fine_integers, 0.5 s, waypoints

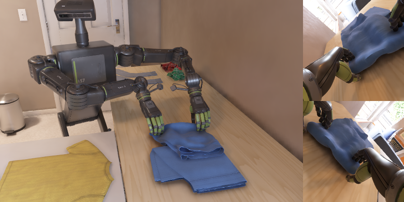R 436 193 811, 12 0 -99, 99 2 12, 60, tips 15 9 125, 21 85 125, 4 84 125, -13 85 122, -28 87 109. L 494 379 808, 10 -3 -99, -95 28 -11, 61, tips 15 -9 124, 21 -84 125, 4 -85 125, -12 -85 122, -27 -87 109. Base. Camera 1350 -303 1423, -81 42 -41, 47 88 -2
43557,19337,81110,21380,21745,1333,6012,1500,934,12452,2148,8475,12537,389,8417,12495,-1258,8521,12164,-2762,8679,10909,49369,37873,80775,-18410,24647,-1335,6059,1476,-888,12420,2085,-8437,12527,430,-8457,12493,-1250,-8470,12173,-2742,-8717,10905,0,0,0

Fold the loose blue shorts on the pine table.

43596,19344,80526,21385,21750,1319,6028,1517,891,12439,2168,8406,12539,389,8423,12492,-1260,8504,12163,-2761,8718,10931,49473,37760,79930,-18413,24653,-1327,6061,1500,-798,12460,2123,-8483,12548,433,-8463,12490,-1229,-8453,12180,-2726,-8716,10888,-15,-15,0
